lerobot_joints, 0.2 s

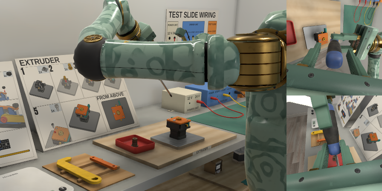R joints 75 39 -63 104 -90 49 -52, 527 -3 235, 18 91 -38, 98 -13 15, 26. L joints 94 34 -70 93 -94 82 19, 527 33 270, 1 -70 -72, -24 -70 68, 60. Torso joints 289. Base. Camera -304 951 450, 66 -71 -22, -73 -69 4
{"right_j1.pos": 74.6, "right_j2.pos": 38.7, "right_j3.pos": -63.2, "right_j4.pos": 103.8, "right_j5.pos": -90.4, "right_j6.pos": 49.0, "right_j7.pos": -52.5, "right_grip.pos": 24, "left_j1.pos": 94.2, "left_j2.pos": 34.3, "left_j3.pos": -69.5, "left_j4.pos": 93.0, "left_j5.pos": -94.2, "left_j6.pos": 82.3, "left_j7.pos": 19.4, "left_grip.pos": 54, "t1.pos": 289.3, "forward.pos": 0.0, "left.pos": 0.0, "turn_left.pos": 0.0}

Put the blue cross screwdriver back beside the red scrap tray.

{"right_j1.pos": 74.6, "right_j2.pos": 38.7, "right_j3.pos": -63.2, "right_j4.pos": 103.9, "right_j5.pos": -90.4, "right_j6.pos": 49.0, "right_j7.pos": -52.4, "right_grip.pos": 15, "left_j1.pos": 95.6, "left_j2.pos": 35.9, "left_j3.pos": -68.9, "left_j4.pos": 93.0, "left_j5.pos": -93.1, "left_j6.pos": 84.4, "left_j7.pos": 18.0, "left_grip.pos": 54, "t1.pos": 289.4, "forward.pos": 0.0, "left.pos": -0.1, "turn_left.pos": 0.0}
